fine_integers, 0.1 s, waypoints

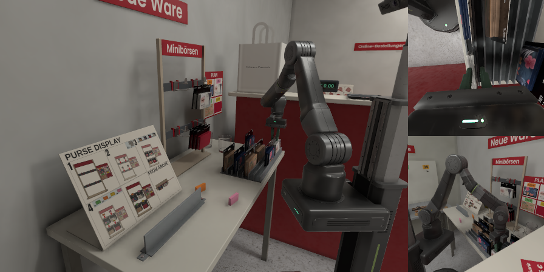R 84 -530 108, 0 0 -100, 87 -49 0, 18. Base. Camera 534 813 524, -2 -96 -29, -100 2 1
8359,-52961,10820,-27131,-15778,-23,1807,0,0,0

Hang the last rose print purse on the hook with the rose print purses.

8294,-53010,11031,-27192,-15816,-13,1807,1,-1,2
